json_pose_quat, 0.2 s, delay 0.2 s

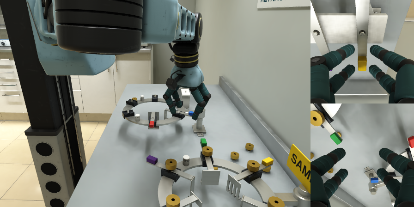R 363 -160 199, 7 13 -99, -86 52 0, 49, tips 19 -32 131, 19 33 131, -19 32 131, -19 -32 131. L 461 593 96, 24 0 -97, 2 100 0, 22, tips 18 19 131, 19 -19 131, -19 -20 131, -19 19 132. Base. Camera 289 -721 452, -2 92 -39, 100 2 0
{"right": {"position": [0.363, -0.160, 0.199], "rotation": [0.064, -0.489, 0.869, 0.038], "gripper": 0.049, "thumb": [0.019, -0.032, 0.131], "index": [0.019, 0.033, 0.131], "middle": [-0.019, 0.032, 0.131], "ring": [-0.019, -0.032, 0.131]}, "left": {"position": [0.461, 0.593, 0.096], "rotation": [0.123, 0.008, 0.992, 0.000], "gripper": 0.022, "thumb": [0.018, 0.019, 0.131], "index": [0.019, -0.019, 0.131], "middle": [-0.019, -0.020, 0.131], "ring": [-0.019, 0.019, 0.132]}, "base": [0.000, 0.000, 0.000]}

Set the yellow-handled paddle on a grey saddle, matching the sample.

{"right": {"position": [0.363, -0.160, 0.198], "thumb": [0.019, -0.033, 0.131], "ring": [-0.019, -0.033, 0.131]}, "left": {"position": [0.462, 0.593, 0.091], "rotation": [0.122, 0.007, 0.992, -0.002], "gripper": 0.000, "thumb": [0.018, 0.011, 0.131], "index": [0.019, -0.011, 0.131], "middle": [-0.019, -0.009, 0.131], "ring": [-0.019, 0.009, 0.132]}}
